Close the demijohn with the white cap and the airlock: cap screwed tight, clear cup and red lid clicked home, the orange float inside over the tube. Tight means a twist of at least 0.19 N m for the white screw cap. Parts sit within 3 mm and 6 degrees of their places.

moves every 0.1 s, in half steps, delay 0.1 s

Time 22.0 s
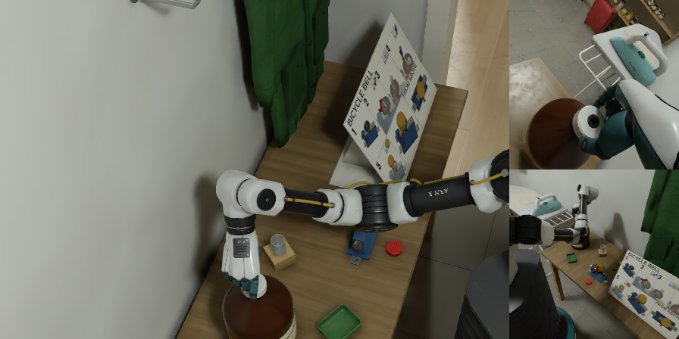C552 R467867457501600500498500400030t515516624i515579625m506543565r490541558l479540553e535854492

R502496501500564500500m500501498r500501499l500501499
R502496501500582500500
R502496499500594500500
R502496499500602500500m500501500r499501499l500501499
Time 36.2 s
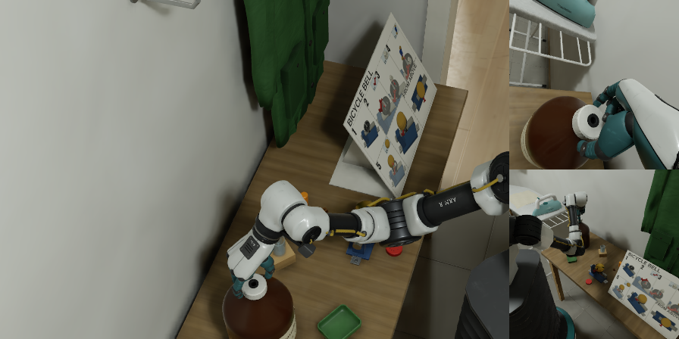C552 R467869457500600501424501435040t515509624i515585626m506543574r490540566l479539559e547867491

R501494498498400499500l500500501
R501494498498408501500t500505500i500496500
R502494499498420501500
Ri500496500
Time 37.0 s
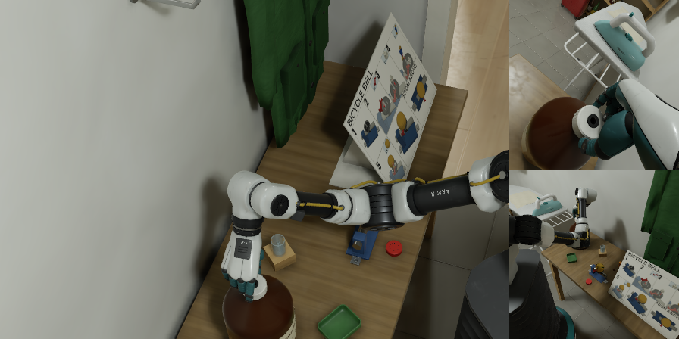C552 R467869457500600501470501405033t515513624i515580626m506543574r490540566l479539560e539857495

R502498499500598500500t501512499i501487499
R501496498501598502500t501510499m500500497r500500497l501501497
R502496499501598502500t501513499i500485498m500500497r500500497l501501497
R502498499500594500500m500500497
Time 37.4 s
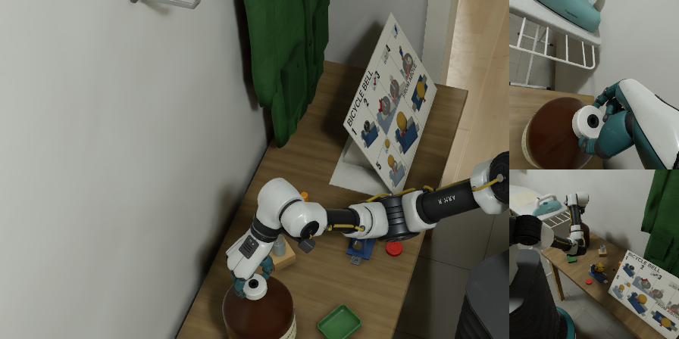C552 R467869457500600500418500443031t515515624i516579626m506543570r491540563l479539556e546866493

R502498499502592499500m500500497r499500497l500500498
R502496499502592499500m500500497r499500497l500500498
R502496501502596499500
R502496501502592501500t505514498i500487498m500500497r500501497l500501498
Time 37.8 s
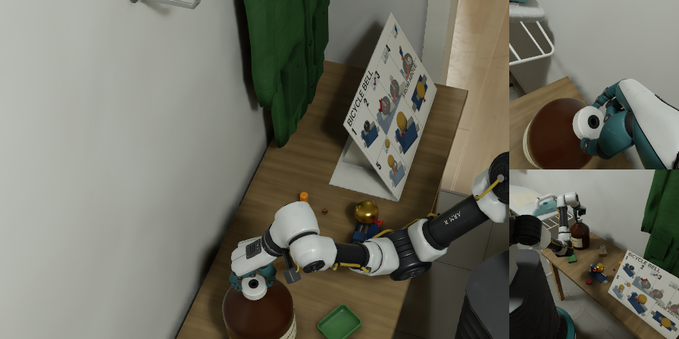C552 R467869456501600499400501502031t511515624i516578626m506543567r490540559l479540553e549872474

R504496501502582501500t508514498
R504496499504560499500
R504496499504532499500t510513499m500501498r500501499l500501499
R504496499502512499500
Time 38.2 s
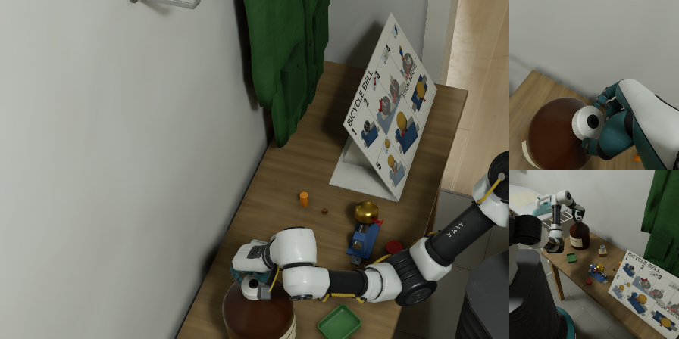C552 R467869457500600499413501549030t510516624i517578626m506543564r490541557l479541552e550871458

hold
Rt512514499m500501500r500502499
Rt512517498i499484497r500501500
R504496499500504500500t513528494i501473494m500500501l500500501
R504496499500512500500t513534490i502467490
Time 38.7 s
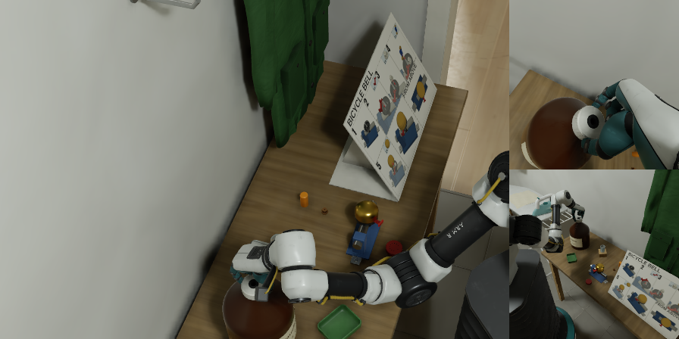C552 R467869457500600500413500550031t510516624i517578626m506545563r490543556l478542551e550870457

R504496499500530500500
R502496499500548500500m500500499l500500499
R501496498500560500500t514531492i502469492
R501496496500560500500t516527494i501474494r499501499
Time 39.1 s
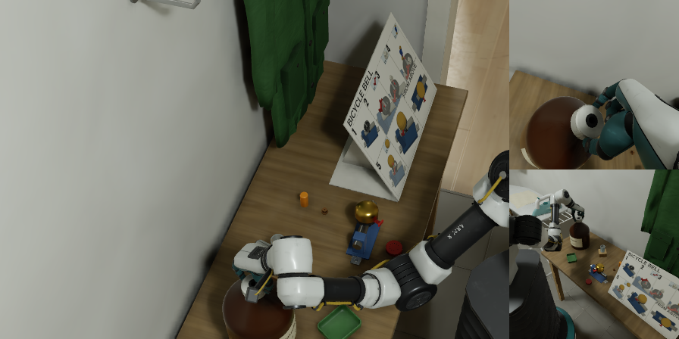C552 R468869457500600500426501567029t508517624i517577625m506545563r490543556l478542551e549869454

R500496494500542500500t518522496i499479496
Rt517515498i498485497
Rt515511499i499491498
Rt514508500i501494499
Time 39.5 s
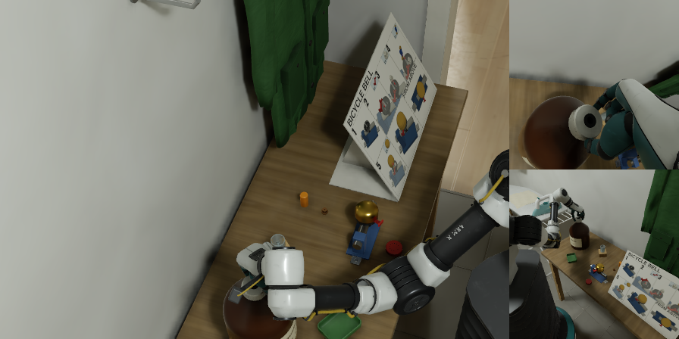C552 R468869458501600500443500582028t506517623i514576625m506545563r489543556l478542551e547865451

Rt513506501i501495500m500500501r500500501l501500501
Rt506503501i500497500
R497494497t496502499i500499500m500500499r500500499l499500500
R497482497t495500499i500501500m500500499r500500499l500500499
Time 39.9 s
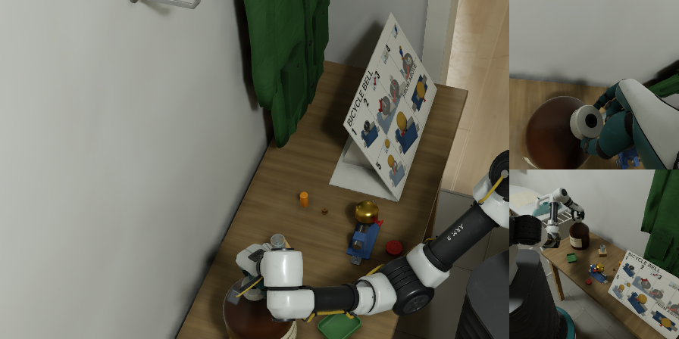C552 R468869457501600500443501582031t510515624i514578625m506545563r490543557l478542551e546865450

R499462498t496498499i500503500
R502444499t501492500i500508500m500499503r500499502l501500501
R502440499t505492500i501506500m500499507r500497503l500500503
R500452500501500502500t507495501m500498507r500499505l501498506
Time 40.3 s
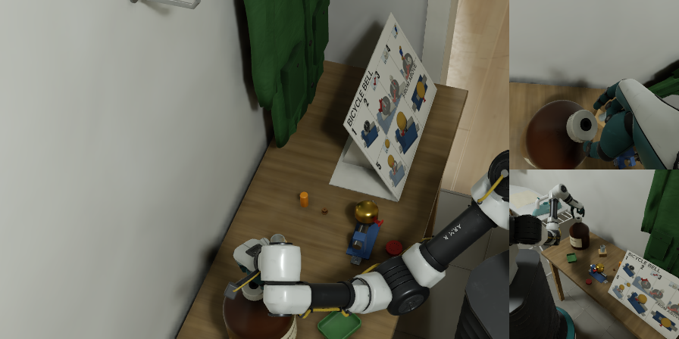C552 R467862457500600499443501582038t507510624i514583625m506544564r490542557l478542551e544862449

R502474499t506499501m500499507r500499503l501499504
Rm500500505r500500502l501497504
Rt502501500m500501504r500499505l501499503
Rl501499503
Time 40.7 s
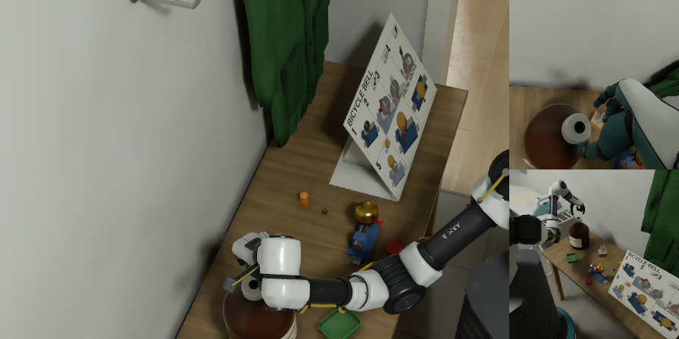C552 R467858457500600500444500583041t514508625i515585625m506543572r490541561l478539557e542860449

Rt501501500r500500504
Rt501500500r500500502l500500501
B497503500
B489510500
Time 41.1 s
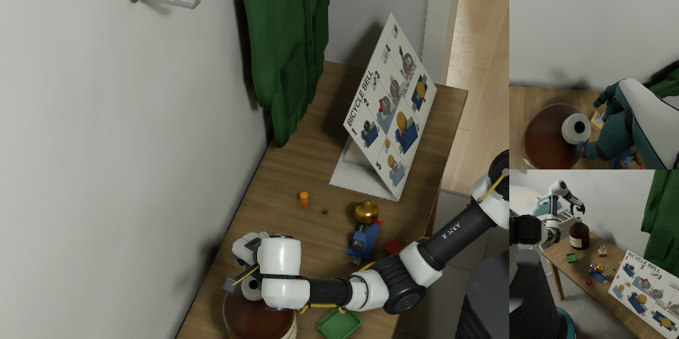C552 R467858457500600500444500583041t515508624i515585625m506543574r490540566l479539559e542860449

B481518500
B477522500
B479520500
B488512500
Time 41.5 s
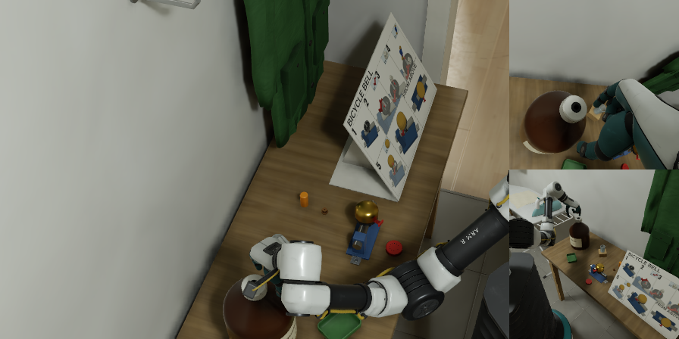C552 R479857453499600500444500583041t515508624i515585625m506543574r490540566l479539559e551860445

hold
hold
R488504503
hold
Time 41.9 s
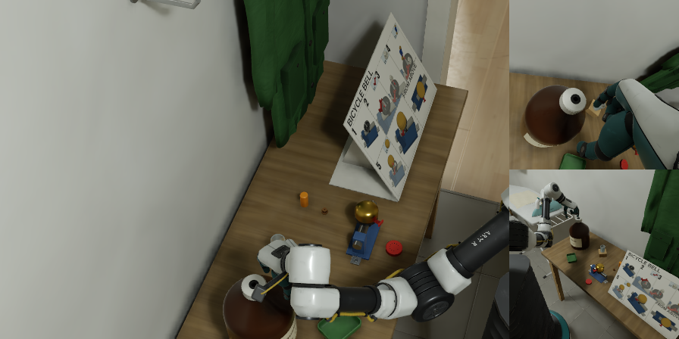C552 R480858452500600500444500583041t515508624i515585625m506543574r490540566l479539559e555860444

hold
hold
hold
hold
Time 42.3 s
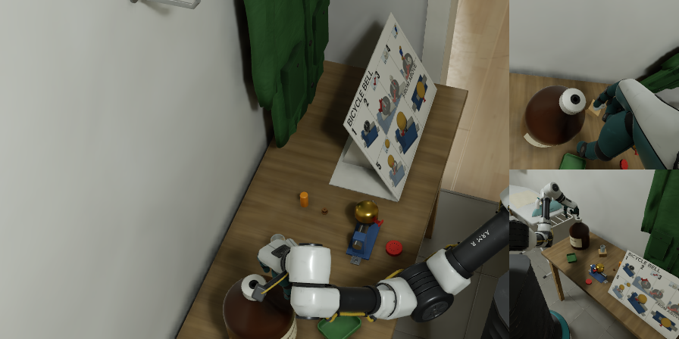C552 R480857452499600500444500583041t515508624i515585625m506543574r490540566l479539559e555860443

hold
hold
R507498519498504517500t500502500i500497500
R511504541493510535500t500504500i500495500
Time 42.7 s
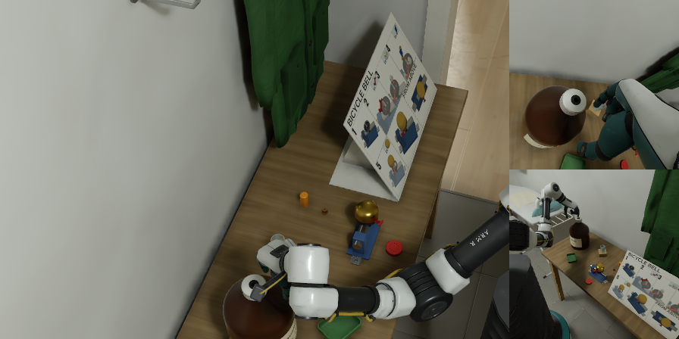C552 R480858452499600499444500583041t515508624i515585625m506543574r490540566l479539559e555860444

R516526572483518544500t500504500
R515548593475526544500t500504500i500496500
R516568605473532538500t501516498i502485498m500500498r500500498l500501498
R516576604478532533500t500504500i500495500m499500500r500500499l501500500
